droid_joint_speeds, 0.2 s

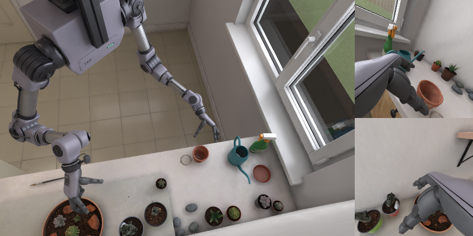R joints -14 32 136 -6 -87 101, 421 -409 1172, 54 18 -82, 30 -95 -2, 96, tips 15 -12 123, 26 105 124, 5 106 125, -11 40 66, -27 38 59. L joints 9 4 75 59 -28 5, 590 179 940, 39 -76 -52, -91 -40 -9, 96, tips 15 12 123, 26 -105 124, 5 -106 125, -16 -106 122, -40 -102 103. Torso joints 730. Base. Camera 711 -357 2114, -24 40 -88, 78 63 7

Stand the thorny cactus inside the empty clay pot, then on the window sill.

[0.00, 0.00, 0.00, 0.00, 0.00, 0.00, 0.00, 0.000, 0.000, 0.000, 0.000, 0.000, 0.000, 0.000, 0.000, 0.000, 0.000, 0.000, 0.000, 0.000, 0.000, 0.000, 0.19, 0.05, -0.22, -0.20, -0.36, 0.17, 0.00, 0.000, 0.000, 0.000, 0.000, 0.000, 0.000, 0.000, 0.000, 0.000, 0.000, 0.000, 0.000, 0.000, 0.000, 0.000, 0.000, 0.000, 0.000, 0.00]
